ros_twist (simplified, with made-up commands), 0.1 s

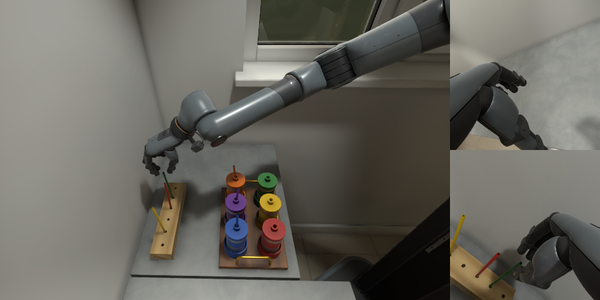R 599 -557 191, 7 -3 -100, 90 -42 8, 20, tips 17 29 124, 25 65 125, 6 65 125, -13 41 67. L 430 85 303, 0 0 -100, -100 0 0, 96, tips 17 13 122, 29 -106 123, 6 -107 125, -18 -107 121. Base. Camera 661 -81 686, -35 -64 -69, -87 49 -1

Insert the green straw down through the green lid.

right_twist: {linear: {x: -0.008, y: -0.001, z: -0.090}, angular: {x: 0.00, y: 0.00, z: 0.00}}
right_gripper: {position: 0.011}
right_thumb: {thumb_x: 0.000, thumb_y: 0.018, thumb_z: 0.001}
right_index: {index_x: -0.002, index_y: -0.020, index_z: 0.001}
right_middle: {middle_x: 0.000, middle_y: -0.021, middle_z: 0.001}
right_ring: {ring_x: 0.000, ring_y: 0.000, ring_z: 0.000}
left_twist: {linear: {x: 0.000, y: 0.000, z: 0.000}, angular: {x: 0.00, y: 0.00, z: 0.00}}
left_gripper: {position: 0.096}
left_thumb: {thumb_x: 0.000, thumb_y: 0.000, thumb_z: 0.000}
left_index: {index_x: 0.000, index_y: 0.000, index_z: 0.000}
left_middle: {middle_x: 0.000, middle_y: 0.000, middle_z: 0.000}
left_ring: {ring_x: 0.000, ring_y: 0.000, ring_z: 0.000}
cmd_vel: {linear: {x: 0.000, y: 0.000}, angular: {z: 0.00}}
